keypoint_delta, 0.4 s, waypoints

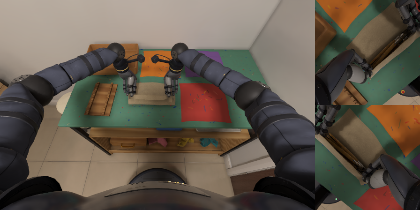R 57 573 422, 1 74 -67, -20 66 72, 0, tips 16 37 123, 22 48 125, 5 47 125, -13 47 121, -28 49 110. L -130 573 424, 1 74 -67, -21 -65 -73, 0, tips 15 -39 123, 22 -49 125, 6 -48 126, -13 -47 122, -27 -49 109. Base. Head 0 58. Camera 1404, 0 85 53, 100 0 0

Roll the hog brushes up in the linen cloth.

R500513516502479484501488487t503529486i496482491m500491495r500500500l500500500 L500513517498483485499486482t504472486i496519491m499509495r500500500l500500500 B500500500 E501500
